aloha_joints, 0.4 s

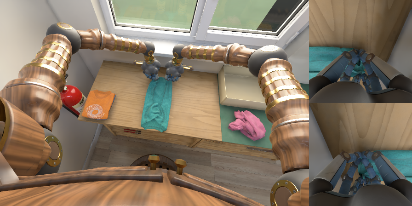R joints 16 78 -114 71 81 -57 -74, 772 -15 876, 11 7 -99, -70 71 -3, 4, tips 0 -8 179, 12 2 179, 1 15 176, -12 2 179. L joints 27 81 -119 78 83 -53 -80, 765 128 875, 10 -7 -99, 71 70 2, 2, tips 0 5 181, 8 -5 181, 1 -17 175, -10 -2 178. Torso joints 484. Base. Camera 103 11 1709, 46 7 -88, 15 -99 0
[0.474, 1.411, -2.083, 1.353, 1.455, -0.920, -1.393, 0.01, 0.000, 0.005, 0.181, 0.008, -0.005, 0.181, 0.001, -0.017, 0.175, -0.010, -0.002, 0.178, 0.280, 1.356, -1.996, 1.232, 1.420, -0.987, -1.294, 0.02, 0.000, -0.008, 0.179, 0.012, 0.002, 0.179, 0.001, 0.015, 0.176, -0.012, 0.002, 0.179, 0.484, 0.000, 0.000, 0.000]

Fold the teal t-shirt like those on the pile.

[0.496, 1.434, -2.064, 1.382, 1.436, -0.917, -1.359, 0.00, 0.000, -0.027, 0.160, -0.033, 0.000, 0.148, 0.000, 0.012, 0.155, 0.026, 0.000, 0.150, 0.294, 1.390, -1.999, 1.276, 1.398, -0.972, -1.224, 0.00, 0.000, 0.017, 0.160, -0.026, 0.000, 0.151, 0.000, -0.015, 0.155, 0.027, 0.000, 0.150, 0.485, 0.000, 0.000, 0.000]
